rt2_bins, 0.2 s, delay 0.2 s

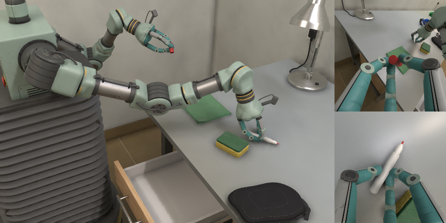R 660 -489 766, 21 -33 -92, -82 -57 2, 9, tips 0 -26 146, 6 1 147, -4 2 147. L 555 -28 937, 61 -69 -38, -31 -66 68, 9, tips 0 26 146, 6 -2 148, -5 -2 147. Camera -70 -1231 1576, 37 73 -58, 89 -46 0

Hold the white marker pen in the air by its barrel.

0 128 128 128 128 128 128 238 128 131 127 125 126 125 131 126 125 128 128 128 128 128 128 239 128 128 128 128 128 128 128 128 128
